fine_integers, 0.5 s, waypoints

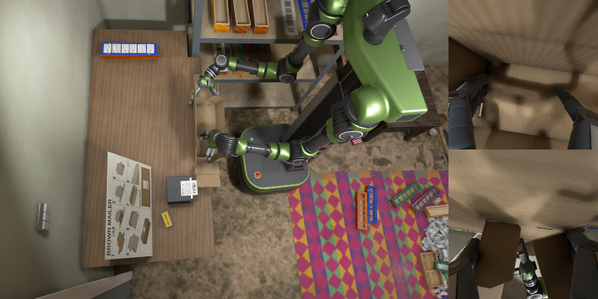R 532 -154 827, 13 82 -56, -98 1 -21, 126, tips 0 -79 143, 12 70 147, -12 78 144. L 566 84 820, 41 2 -91, -2 -100 -3, 111, tips 0 64 145, 12 -63 147, -12 -66 146. Base. Camera 732 596 2367, -17 -30 -94, -98 13 13
53223,-15419,82694,-16606,14998,6496,12610,0,-7946,14269,1151,6988,14706,-1152,7825,14410,56624,8414,82048,-30460,336,-6459,11143,0,6411,14508,1152,-6282,14707,-1151,-6602,14609,0,0,0

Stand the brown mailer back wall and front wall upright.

52674,-15230,84474,-14793,15542,7866,11242,0,-6715,14815,1151,5469,15168,-1151,5945,15103,56459,8526,80824,-30491,320,-6335,9632,0,5923,14665,1152,-6278,14609,-1151,-4961,14894,7,4,-4
